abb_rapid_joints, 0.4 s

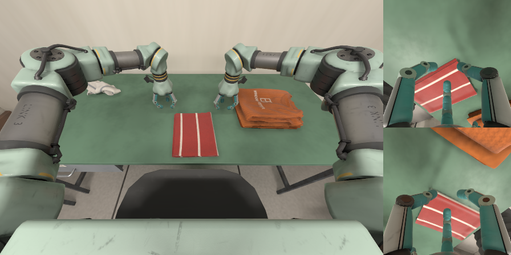R joints 99 26 -109 77 -106 89 22, 597 -164 913, 5 1 -100, -100 -1 -5, 45, tips 0 -31 146, 26 15 146, -26 15 146. L joints 98 21 -107 73 -107 91 23, 606 128 913, 5 -1 -100, 100 1 5, 44, tips 0 31 146, 26 -15 147, -26 -15 147. Torso joints 336. Base. Head 0 52. Camera 102 0 1363, 61 0 -79, 0 -100 0
T_ROB_R: MoveAbsJ [99.4,26.0,-109.2,77.3,-106.3,89.4,22.2], vmax, fine, tool0;
T_ROB_R: g_MoveTo 45.1;
T_ROB_R: Set_thumb [0.0,-30.9,146.5];
T_ROB_R: Set_index [26.4,15.4,146.5];
T_ROB_R: Set_middle [-26.1,15.2,146.3];
T_ROB_L: MoveAbsJ [98.2,21.0,-107.4,72.9,-106.9,90.7,23.4], vmax, fine, tool0;
T_ROB_L: g_MoveTo 44.3;
T_ROB_L: Set_thumb [0.0,30.6,146.4];
T_ROB_L: Set_index [25.9,-15.2,146.7];
T_ROB_L: Set_middle [-25.9,-14.8,146.9];
Set_torso [336.0];
Set_base [0.0,0.0,0.0];
Set_head [0.0,52.1];

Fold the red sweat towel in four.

T_ROB_R: MoveAbsJ [94.8,21.4,-106.8,73.6,-105.4,86.3,24.7], vmax, fine, tool0;
T_ROB_R: g_MoveTo 46.0;
T_ROB_R: Set_thumb [0.0,-31.4,146.4];
T_ROB_R: Set_index [27.1,15.9,146.4];
T_ROB_R: Set_middle [-26.6,15.7,146.2];
T_ROB_L: MoveAbsJ [93.8,17.5,-105.3,70.9,-106.4,87.3,26.4], vmax, fine, tool0;
T_ROB_L: g_MoveTo 45.7;
T_ROB_L: Set_thumb [0.0,31.0,146.4];
T_ROB_L: Set_index [26.4,-15.7,146.7];
T_ROB_L: Set_middle [-26.5,-15.0,146.9];
Set_base [0.0,-0.2,0.0];
Set_head [-0.2,52.0];
